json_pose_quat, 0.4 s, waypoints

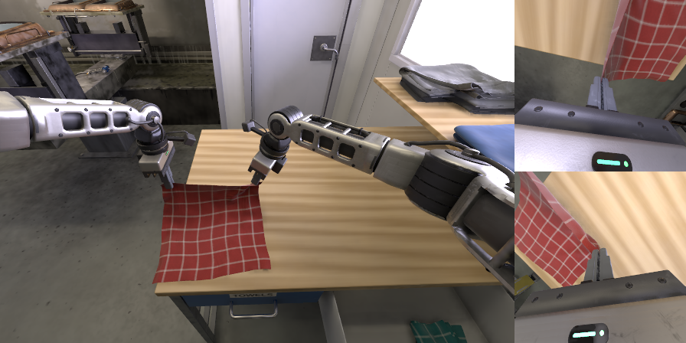R 558 1 926, 13 30 -94, 90 -44 -2, 2. L 550 250 918, -3 0 -100, -100 -3 3, 2. Base. Head 0 43. Camera 123 0 1361, 73 0 -68, 0 -100 0
{"right": {"position": [0.558, 0.001, 0.926], "rotation": [0.097, -0.839, -0.519, -0.135], "gripper": 0.002}, "left": {"position": [0.550, 0.250, 0.918], "rotation": [0.011, 0.717, -0.697, -0.008], "gripper": 0.002}, "base": [0.000, 0.000, 0.000], "head": [-0.002, 0.750]}

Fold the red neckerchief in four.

{"right": {"position": [0.571, 0.001, 0.920], "rotation": [0.092, -0.837, -0.519, -0.144], "gripper": 0.000}, "left": {"position": [0.564, 0.250, 0.913], "rotation": [0.005, 0.717, -0.697, -0.001], "gripper": 0.000}}
